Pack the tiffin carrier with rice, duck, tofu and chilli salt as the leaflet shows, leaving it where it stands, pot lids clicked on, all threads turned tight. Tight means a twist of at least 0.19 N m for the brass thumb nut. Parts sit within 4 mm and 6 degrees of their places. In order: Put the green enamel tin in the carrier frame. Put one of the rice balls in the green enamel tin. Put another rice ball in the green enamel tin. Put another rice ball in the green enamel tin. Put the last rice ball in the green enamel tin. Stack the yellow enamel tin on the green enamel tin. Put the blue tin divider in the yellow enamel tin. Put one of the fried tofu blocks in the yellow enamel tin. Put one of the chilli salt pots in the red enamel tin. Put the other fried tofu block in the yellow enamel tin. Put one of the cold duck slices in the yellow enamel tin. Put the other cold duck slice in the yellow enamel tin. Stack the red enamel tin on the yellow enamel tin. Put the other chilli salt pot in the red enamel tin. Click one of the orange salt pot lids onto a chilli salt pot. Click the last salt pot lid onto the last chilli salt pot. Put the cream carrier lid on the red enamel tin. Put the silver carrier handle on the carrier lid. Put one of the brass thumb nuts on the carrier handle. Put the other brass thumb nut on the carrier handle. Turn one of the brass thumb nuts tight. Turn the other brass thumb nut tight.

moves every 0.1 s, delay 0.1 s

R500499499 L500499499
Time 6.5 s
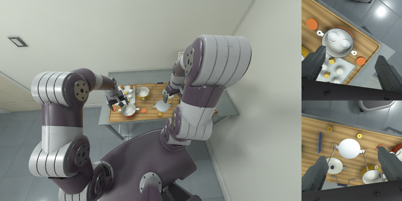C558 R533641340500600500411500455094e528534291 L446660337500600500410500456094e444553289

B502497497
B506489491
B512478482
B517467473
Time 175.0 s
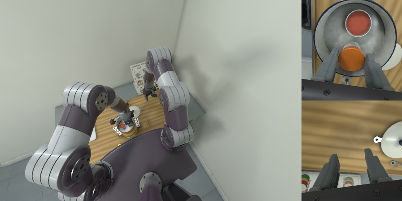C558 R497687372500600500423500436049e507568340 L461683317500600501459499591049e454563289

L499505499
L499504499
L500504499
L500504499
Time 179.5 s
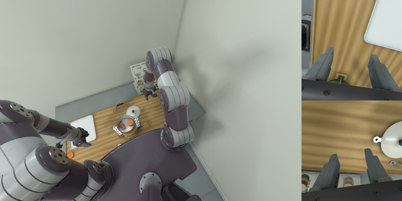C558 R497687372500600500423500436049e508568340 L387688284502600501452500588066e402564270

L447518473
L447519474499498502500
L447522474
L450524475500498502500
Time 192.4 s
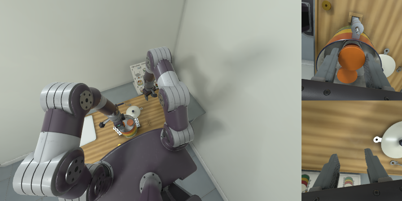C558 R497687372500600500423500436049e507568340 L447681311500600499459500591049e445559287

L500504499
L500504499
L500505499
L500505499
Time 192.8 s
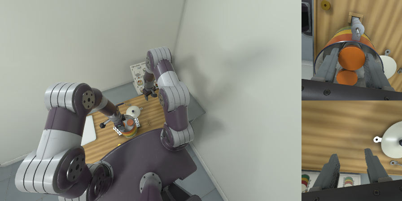C558 R497687372500600500423500436049e507568340 L447683311500600500459500591049e446561288

L500505498
L500504498
L500504499
L500503499
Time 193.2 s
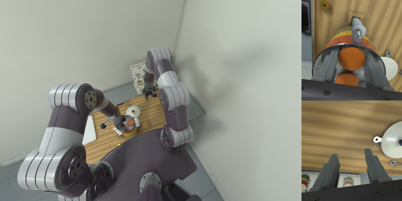C558 R497687372500600500423500436049e507568340 L447686311500600499459500591049e446563289

hold
hold
hold
L500502499
L500504499
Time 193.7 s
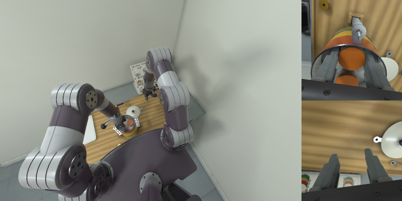C558 R497687372500600500423500436049e507568340 L447687311500600499459500591049e446564290

L500506499
L500508499
L500508499
hold
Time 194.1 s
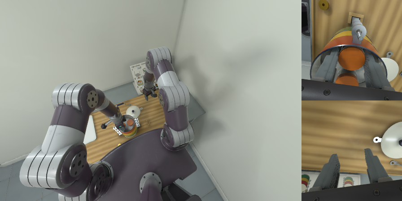C558 R496687372500600500423500436049e507568340 L447687311500600500459500591049e446564291

L500505499
L500502499
L500500499
L500499499500500500510
L500499498500500500506
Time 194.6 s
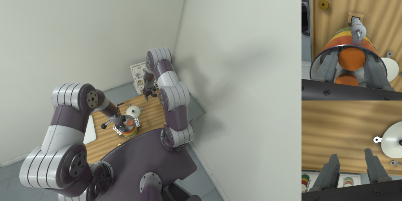C558 R497687372500600500423500436049e507568340 L447687311500600499459500591049e446564290

L500499498
hold
hold
hold
R491502495500500500488 L500490499
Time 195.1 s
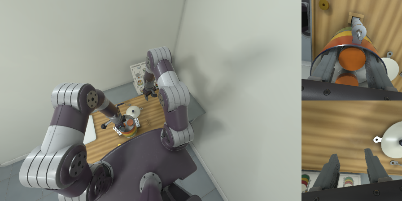C558 R497687372500600500423500436049e507568340 L447687311500600499459501591055e446564290

R480506490 L500481499501499500500
R464511482 L498473499501496500500
R451515476 L493469497501492500500
R445519473 L479471493500485500500
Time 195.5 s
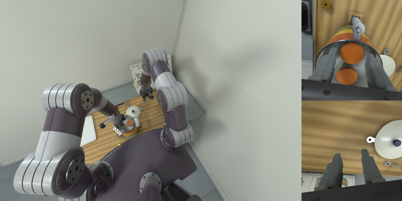C558 R485691366501600499423500436037e497572337 L447678311500600501456499590055e444556283

R445521474 L464478488500478500500
R450524477 L451487485500472500500
R459524481 L445495483499469500500
R474521487 L443502481499468500500
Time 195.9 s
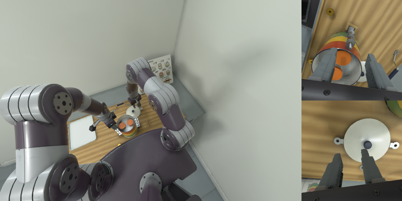C558 R465701357501600499423501436037e482581333 L431671306501600501428499570055e434551276

R488516493 L443508481499468501500
R496508498 L444513481499468502500
L447517482499469502500
L456522485500473502500
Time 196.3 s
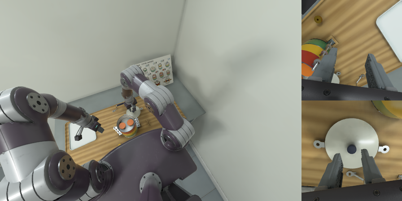C558 R459707354501600499423500436037e479585332 L407675299501600501405501530055e419555275

L467525489500477501500
R501500499 L481522493500484501500
L492515496499490502500
L498507498500495502500
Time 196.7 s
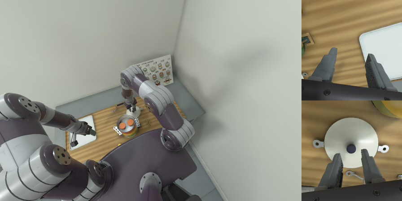C558 R460707354500600500423500436037e480585333 L395684295501600501400501501055e410562277

L501502499500498501500
hold
hold
R501505500
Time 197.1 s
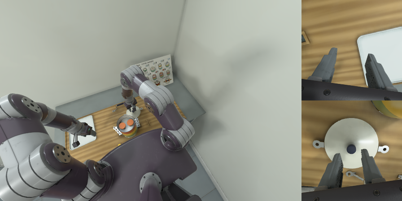C558 R459707354500600500423500436037e479585333 L395685295500600500400500498055e409563277

R501512500
R501520500
R502525500
R501521500
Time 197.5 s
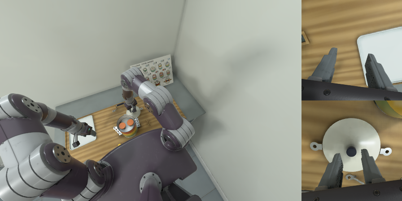C558 R460713355501600499423500436037e478593334 L395685295499600500400499498055e410563277

R501513500
R501507499
hold
R501500499
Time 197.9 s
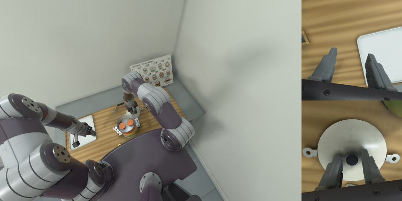C558 R460719355500600499423500436037e478596335 L395685295500600500400500498055e410563277

hold
R501500500501500500474
hold
hold
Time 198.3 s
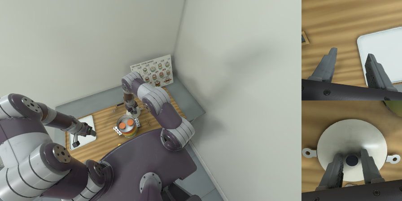C558 R460719355500600500423500436021e478596335 L395685295500600500400500498055e410563277

hold
R501499499
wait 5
R502499500
hold
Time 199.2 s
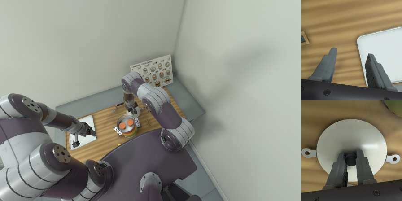C558 R460719355500600500423500436021e478596335 L395685295500600500400500498055e410563277

hold
hold
R500490499
R500478499
R501460500499500500500
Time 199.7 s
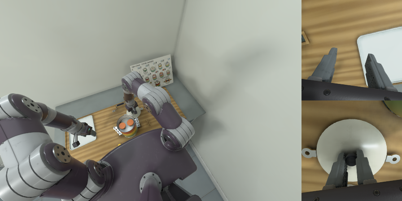C558 R460716354500600501423501436021e478592334 L395685295500600500400500498055e410563277

R501446499
R501438498
R501437496
R499439488
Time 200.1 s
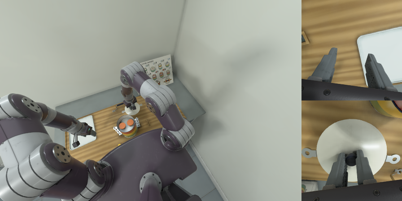C558 R460694354500600500423500436021e484572328 L395685295500600500400500498055e409563277

R498443478
R497453464
R495463451
R494477443
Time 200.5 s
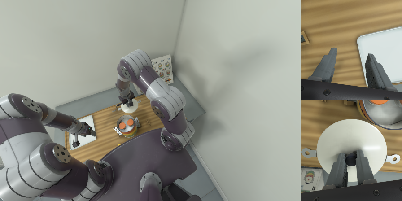C558 R458672343500600500423500436021e488555314 L395685295500600500400500498055e409563277

R494489440
R494500445
R495507455
R497512471
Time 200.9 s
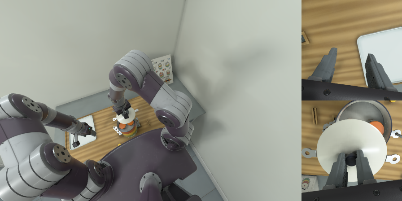C558 R455669321501600501423501436021e486551302 L395685296500600500400500498055e409563278

R500512485
R501507494
hold
hold
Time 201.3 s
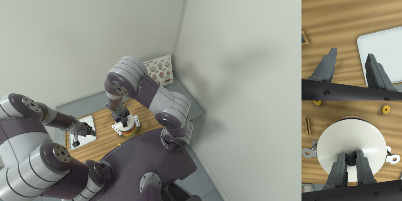C558 R455673314501600499423500436021e484553301 L395685296500600500400500498055e410563278

hold
R501500500
R501502500
R501503500
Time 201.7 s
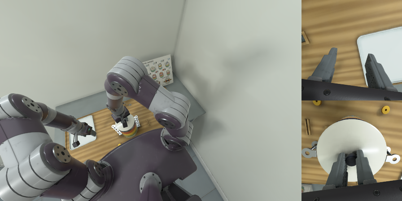C558 R455673315501600499423500436021e484553301 L395685296500600500400500498055e409563278

R501504500
R501504500
R501504500
R501504499
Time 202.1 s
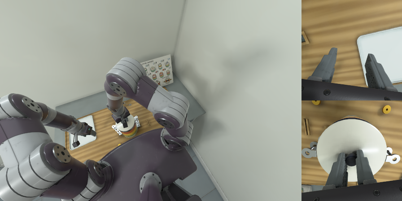C558 R455675315501600499423500436021e482555302 L395685296500600500400500498055e409563278

R501504499
R501504499
R502504500
R502504500
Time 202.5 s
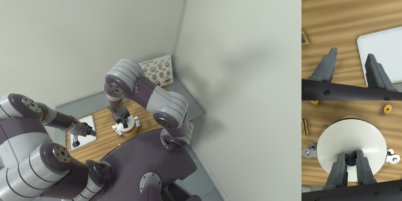C558 R455677315501600499423500436021e481556302 L395685296500600500400500498055e410563278

R501504499
R500504499
R501503499
R501502499500500500511
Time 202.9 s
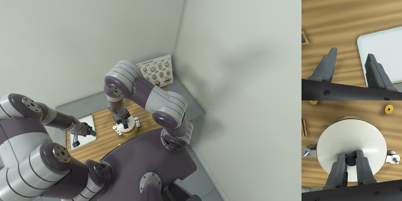C558 R455680315501600499423500436021e480558303 L395685296500600500400500498055e409563278

hold
hold
R502499500
hold
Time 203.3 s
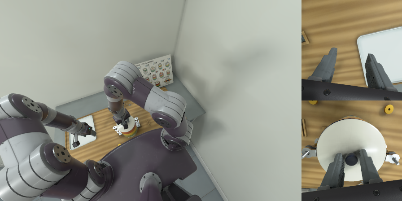C558 R455680315501600499423500436032e480558303 L395685296500600500400500498055e409563278

hold
hold
R501492499
R501485500501500501500
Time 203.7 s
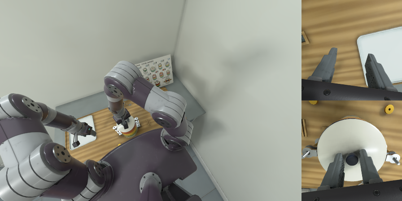C558 R455679315501600499423500436032e481557302 L395685296500600500400500498055e410563278

R498482506501495501500
R495485514500489500500
R488492529500480500500
R482500543500472500500
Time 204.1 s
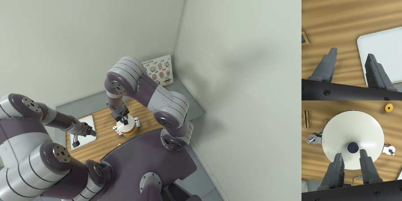C558 R451673322500600500434500425032e483555305 L394685296499600500400500498055e409563278

R478506550500468500500
R477511551500467500500
R478515552501466500500
R479517551501466501500
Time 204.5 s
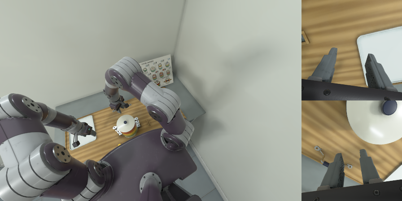C558 R442678342501600499477499403032e478566317 L395685295499600500400499498055e410563277

R479521550501466501500
R480525547501467501500
R484528538501471501500
R488528527502476501500
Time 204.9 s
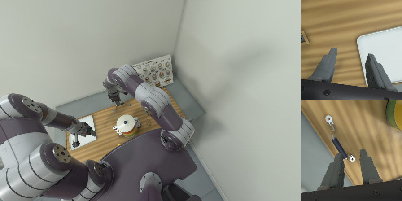C558 R433688362501600498524498403032e473584328 L395685295499600500400499498055e410563277

R494523515502483501500
R498516506501489501500
R500507502
R501502500501499501500
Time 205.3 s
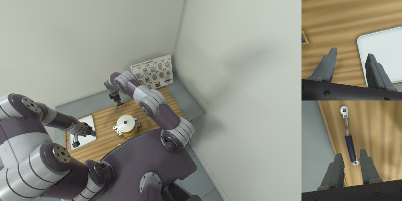C558 R432696366501600499541498409032e471593331 L395685295500600500400500498055e410563277

hold
hold
R500505500
R501513500
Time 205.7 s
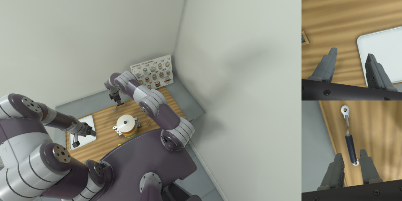C558 R431697366500600499541499409032e471594331 L395685295500600500400500498055e410563277

R501520499
R501524499
R501520499
R501514499
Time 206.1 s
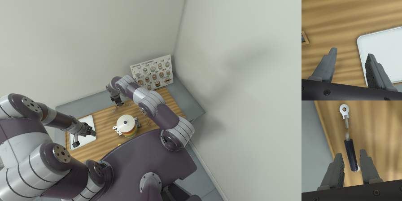C558 R431706366500600499541499409032e470601332 L395685295500600500400500498055e410563277

R501507500
R501503500
hold
hold
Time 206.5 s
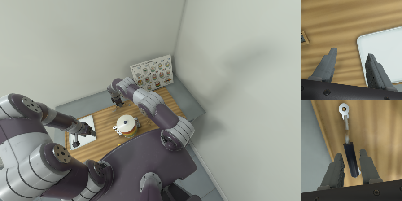C558 R431708366500600499541499409032e470603332 L395685295500600500400500498055e410563277

R501499499501499500476
hold
hold
hold
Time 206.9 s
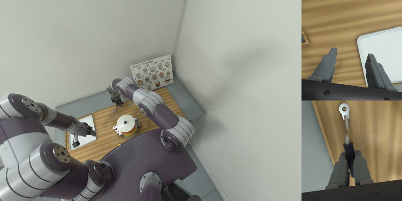C558 R431708366500600500542500409015e470603332 L395685295500600500400500498055e410563277

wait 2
R502490499
R503479497499500500500
R506468490
R510461480
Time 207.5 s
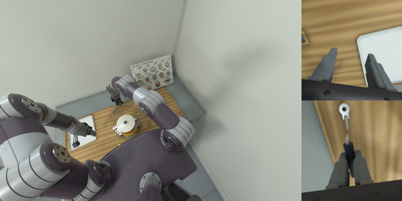C558 R432701364500600500542500409015e471595330 L395685295500600500400500498055e410563277

R515456468
R519453460
R521454456
R522455455
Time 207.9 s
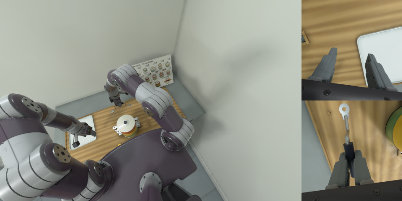C558 R439682350499600500542501409015e476572321 L395685295500600500400500498055e410563277

R522457454
R523458452
R524461451
R523466452
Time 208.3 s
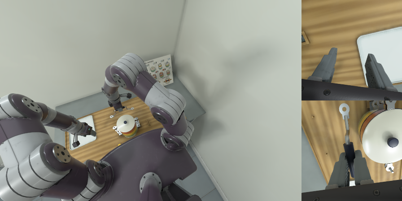C558 R448664330499600500542501409015e486553306 L395685295500600500400500498055e410563277

R521476457
R517487465
R511499477
R506507488
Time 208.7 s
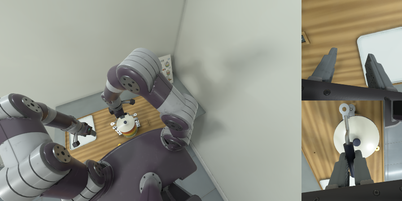C558 R454658316500600500542500409015e493545297 L394685296500600500400500498055e409563278

R503506495
hold
hold
R502499499
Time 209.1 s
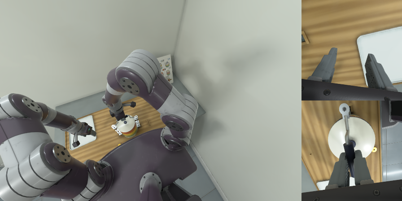C558 R455660314500600499542499409015e492546297 L395685296500600500400500498055e410563278

hold
R501501500501500500500
R501503500502500500500
R501504499
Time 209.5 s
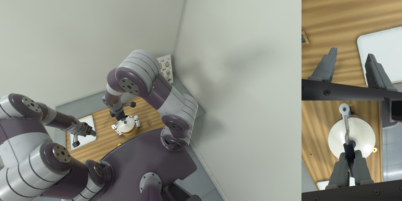C558 R455661315500600500542500409015e492546297 L394685296500600500400500498055e409563278

R501505499
R501505500
R501504500
R501504499
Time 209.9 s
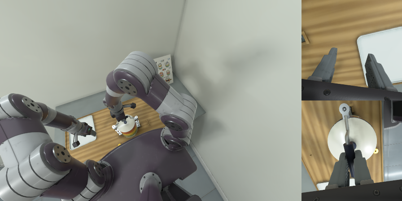C558 R455663315500600501542501409015e490548297 L395685296500600500400500498055e409563278

R502504499
R502505499
R501505500
R501504500e494501503 Le500500499
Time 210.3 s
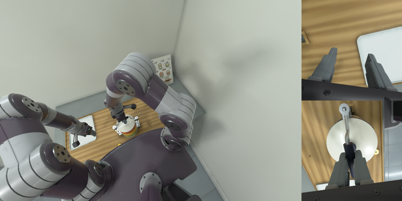C558 R455666315500600501542501409015e489549298 L395685296500600500400500498055e409563278

R501503500500500500513
R501502499
hold
hold
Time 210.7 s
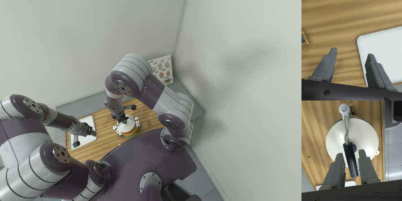C558 R455668314501600501542500409028e487550299 L395686296500600500400500498055e410564277

hold
hold
R501491500 L508501497500500500481
R502482500 L518504495
R505476501499504501500 L533508491
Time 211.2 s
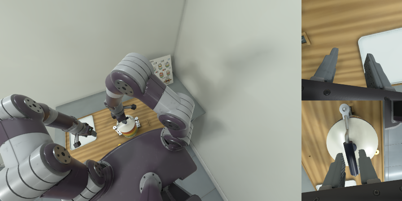C558 R455664315500600501542501409028e490548298 L398687295500600500400500498036e411564278

R511475504499510501500 L546512487e521505507
R523483512500517500500e514494497 L553515485e529511504
R535494520500523499500 L555517484e531513509
R544505526500528500500 L554519485e530516519
